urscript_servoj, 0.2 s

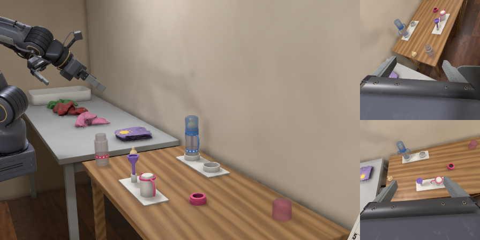R joints 54 -39 -3 130 35 41 121, 275 -413 396, 74 -19 -64, -35 -93 -13, 110. L joints -13 2 -5 119 41 42 60, 407 63 372, 31 -74 -60, -92 -6 -39, 110. Torso joints 578. Base. Camera -533 -1576 595, 70 68 -23, 69 -72 -2
servoj([0.9397, -0.6826, -0.0498, 2.2757, 0.6196, 0.7095, 2.1099]) # right
rq_move(0) # right
servoj([-0.2210, 0.0385, -0.0913, 2.0762, 0.7175, 0.7389, 1.0482]) # left
rq_move(0) # left
set_torso([0.578])
set_base([0.000, 0.000, 0.0000])

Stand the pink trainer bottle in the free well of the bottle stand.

servoj([0.9400, -0.6821, -0.0494, 2.2744, 0.6194, 0.7103, 2.1103]) # right
servoj([-0.2217, 0.0385, -0.0908, 2.0751, 0.7162, 0.7390, 1.0502]) # left
set_base([0.000, -0.001, -0.0011])
